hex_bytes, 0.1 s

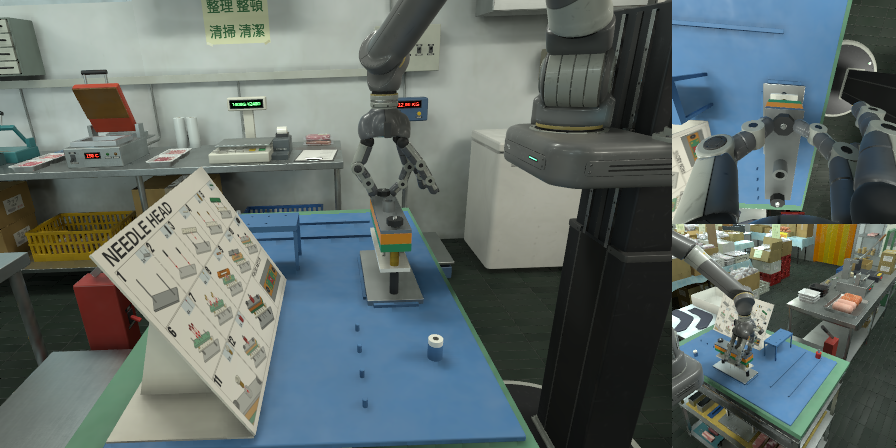R 100 267 939, 0 100 0, 100 0 3, 24, tips 0 -25 176, 30 97 175, 0 22 178, -30 107 170. Base. Camera 458, -1 35 94, 100 3 0

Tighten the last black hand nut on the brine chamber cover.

8027FC7F67FF800A6CEF98008008008008008008008008008007E8809800800800
